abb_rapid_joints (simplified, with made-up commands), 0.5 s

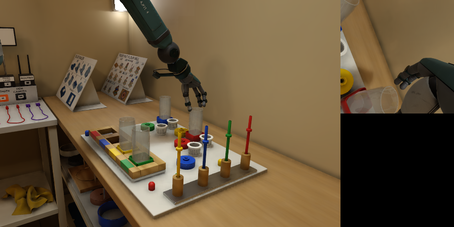R joints 3 67 75 -3 -28, 757 -40 150, 10 -29 -95, 95 32 0, 66, tips 15 6 124, 21 87 125, 4 87 125. Torso joints 829. Base. Camera 137 -797 418, 53 80 -30, 84 -55 2
MoveAbsJ [3.1,67.2,75.0,-2.6,-27.9], v10, fine, tool0;
g_MoveTo 65.9;
Set_thumb [15.1,6.4,123.8];
Set_index [21.2,87.1,125.5];
Set_middle [4.1,87.5,125.0];
Set_torso [829.2];
Set_base [0.0,0.0,0.0];

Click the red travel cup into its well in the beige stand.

MoveAbsJ [3.0,70.0,73.2,-3.8,-27.9], v50, fine, tool0;
g_MoveTo 65.5;
Set_thumb [15.0,6.3,123.8];
Set_index [21.0,87.8,125.5];
Set_middle [4.1,87.3,125.0];
Set_base [-0.2,0.0,0.0];
